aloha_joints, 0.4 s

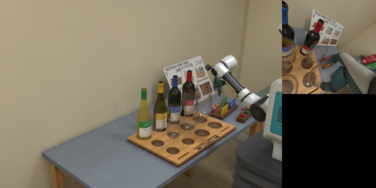R joints 41 18 78 -7 -89 34, 588 -433 241, -1 0 -100, 72 -69 0, 67, tips 16 6 124, 24 89 126, 6 88 125, -10 43 55, -22 42 51. Torso joints 403. Base. Camera -406 1149 989, 66 -64 -39, -70 -72 0
[0.716, 0.314, 1.368, -0.126, -1.561, 0.590, 0.70, 0.016, 0.006, 0.124, 0.024, 0.089, 0.126, 0.006, 0.088, 0.125, -0.010, 0.043, 0.055, -0.022, 0.042, 0.051, 0.403, 0.000, 0.000, 0.000]

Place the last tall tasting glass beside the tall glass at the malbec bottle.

[0.709, 0.314, 1.359, -0.126, -1.546, 0.594, 0.58, 0.017, 0.006, 0.124, 0.024, 0.088, 0.126, 0.006, 0.087, 0.125, -0.010, 0.043, 0.055, -0.022, 0.042, 0.050, 0.403, 0.000, 0.000, 0.000]
